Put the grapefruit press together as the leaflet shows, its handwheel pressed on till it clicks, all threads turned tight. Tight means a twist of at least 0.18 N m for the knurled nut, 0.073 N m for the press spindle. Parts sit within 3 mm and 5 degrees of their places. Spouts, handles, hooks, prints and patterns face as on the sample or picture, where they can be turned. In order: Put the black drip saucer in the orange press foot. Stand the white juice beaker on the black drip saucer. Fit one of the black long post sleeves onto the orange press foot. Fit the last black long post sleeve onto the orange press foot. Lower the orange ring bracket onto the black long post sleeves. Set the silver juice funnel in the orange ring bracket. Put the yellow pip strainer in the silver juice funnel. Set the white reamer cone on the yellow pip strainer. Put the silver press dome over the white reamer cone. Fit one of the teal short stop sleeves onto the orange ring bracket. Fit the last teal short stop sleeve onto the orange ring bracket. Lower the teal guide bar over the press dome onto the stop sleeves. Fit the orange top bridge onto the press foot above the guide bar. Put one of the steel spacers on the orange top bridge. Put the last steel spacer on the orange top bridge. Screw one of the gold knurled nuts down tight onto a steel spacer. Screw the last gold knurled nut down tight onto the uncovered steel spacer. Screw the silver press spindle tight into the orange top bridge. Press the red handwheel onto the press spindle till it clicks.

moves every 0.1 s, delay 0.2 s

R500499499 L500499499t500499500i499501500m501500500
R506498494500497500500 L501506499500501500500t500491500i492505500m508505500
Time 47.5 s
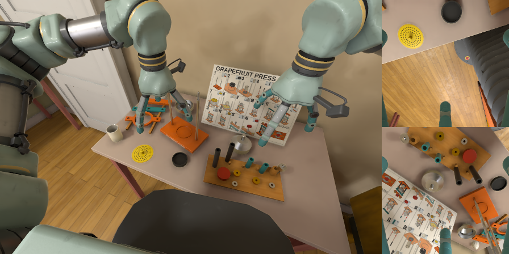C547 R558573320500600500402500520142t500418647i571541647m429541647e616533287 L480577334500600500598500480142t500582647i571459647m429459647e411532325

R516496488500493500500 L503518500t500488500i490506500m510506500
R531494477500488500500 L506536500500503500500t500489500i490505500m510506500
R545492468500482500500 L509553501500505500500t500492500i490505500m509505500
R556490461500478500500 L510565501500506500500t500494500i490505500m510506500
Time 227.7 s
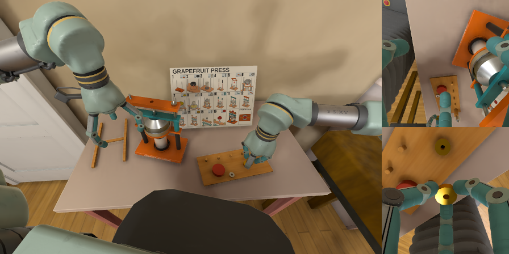C547 R557620320500600501534501406022t500482646i518509646m484511646e617549289 L452582322499600500445500584099t500562647i548472647m452472647e384539307

R548447467500539500500 L566540497501506499500t500492500i490506494m510506494
R548447467500539500500 L566540496501507499500t500492500i490506490m510506490
R547446467500539500500 L565541496501507499500t500492500i489506489m511506488
R547446468499539500500 L565541496500507500500t500488494i490506492m510506492
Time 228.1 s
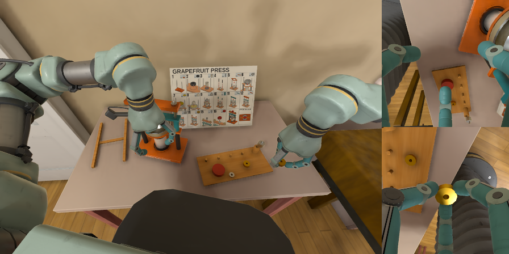C547 R573602309500600501489501401022t500482646i517510646m483510647e631541272 L474597321500600500451500587072t500551647i535480642m465480643e403547323

R547446467499539500500m517490491 L565541497500507500500t500488490i492505496m508505496
R547447468499539500500 L565541497500507500500t500488488i498501499m502501499
R545448469499538500500 L564540497501507499500t500489491i497501499m503502499
R543451471499536500500 L564540497501506499500t500491495
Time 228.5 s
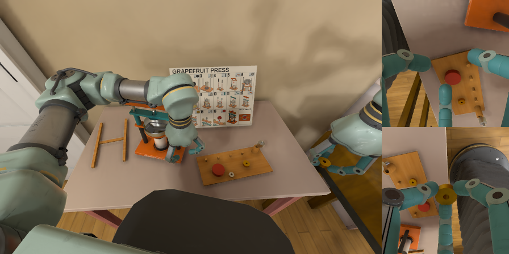C547 R589585298500600501446501416022t500482646i517510646m483510647e639536252 L496611321499600500459500591044t500537639i523487633m476487633e425556332

R536458475499530500500 L564540497501506499500t500493499i498501500m502501500
R527468481500523500500 L564541497500506499500t500505503i497502498m503502498
R516479488500514500500 L562540497500507499500t500507502i500501500m501500500
R507488494500507499500 L559537497500506499500t500498498
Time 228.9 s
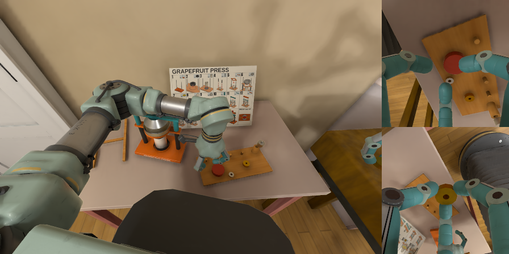C547 R602571290499600501419500441022t500482646i517510646m483510647e643533236 L516623320500600500465500594035t500526633i522487632m478488633e447565335

L549531497501506499500t500494498m499499501
L537523498501504499500
L522514499i500499500
L511506499
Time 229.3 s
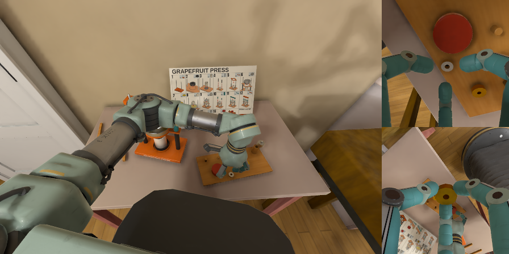C547 R606566287500600501412500452022t500482646i517510646m483510647e643533232 L538638319500600500473500596034t500526633i521488632m479488632e467573331

hold
hold
hold
hold
hold
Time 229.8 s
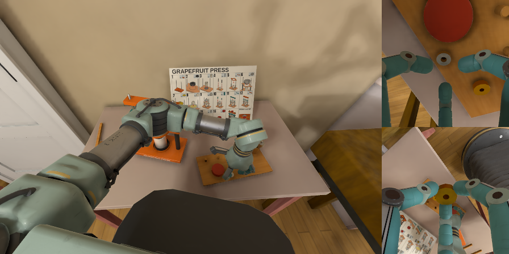C547 R606566287500600501412500452022t500482646i517510646m483510647e643532232 L542640319500600500474500597034t500525633i521487632m479488633e473576329

R498499500
R497498500 L498499500
hold
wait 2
L497505498500501500500
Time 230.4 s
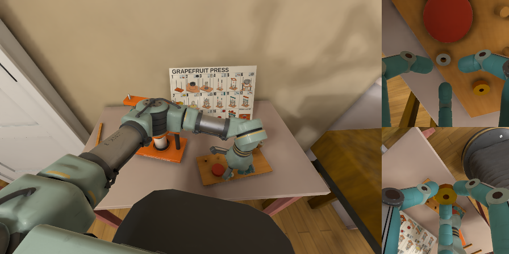C547 R606566287500600501412500452022t500482646i517510646m483510647e643532233 L542640319500600500474500596034t500525633i521487632m479488633e472576329

L497512498
L496518498500501501500
L498519499
L498513499
L499507499
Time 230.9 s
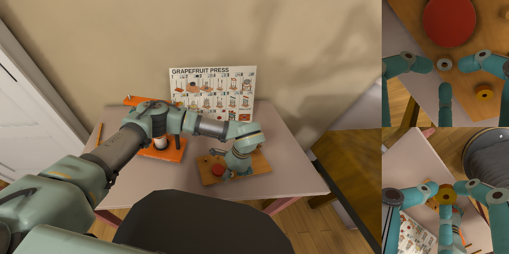C547 R606566287500600501412500452022t500482646i517510646m483510647e643532233 L542643319500600500475500597034t500525633i521487632m479488633e472578329

hold
L499500499
hold
hold
